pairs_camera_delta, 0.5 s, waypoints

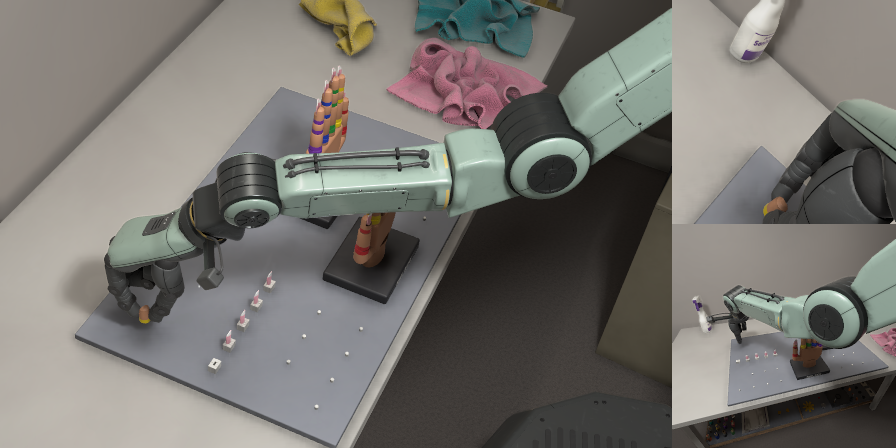R -247 109 1445, -10 72 69, -96 -25 12, 0, tips 19 42 148, 21 69 150, 9 52 78, -13 50 70. Base. Camera 1154, 10 -72 -69

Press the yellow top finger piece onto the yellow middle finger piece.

position x=+46 y=-14 z=-7 rotation rx=-2.0 ry=+15.5 rz=+14.4 thumb thumb_x=+2 thumb_y=+14 thumb_z=-4 index index_x=+2 index_y=-13 index_z=-5 middle middle_x=+0 middle_y=+1 middle_z=-1 ring ring_x=+0 ring_y=+1 ring_z=-2 | base forward=+0 left=+0 turn_left=+0.0
